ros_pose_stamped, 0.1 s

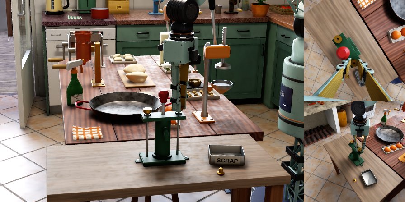R 763 433 981, 0 0 -100, -66 -75 0, 29. Camera 1190 2127 1562, -18 -93 -31, -98 18 1
pose: {position: {x: 0.7626, y: 0.4335, z: 0.9814}, orientation: {x: -0.935, y: 0.355, z: -0.002, w: 0.000}}
gripper: {position: 0.0290}

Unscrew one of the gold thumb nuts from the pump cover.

pose: {position: {x: 0.7627, y: 0.4335, z: 0.9814}, orientation: {x: -0.982, y: 0.188, z: -0.002, w: 0.000}}
gripper: {position: 0.0120}
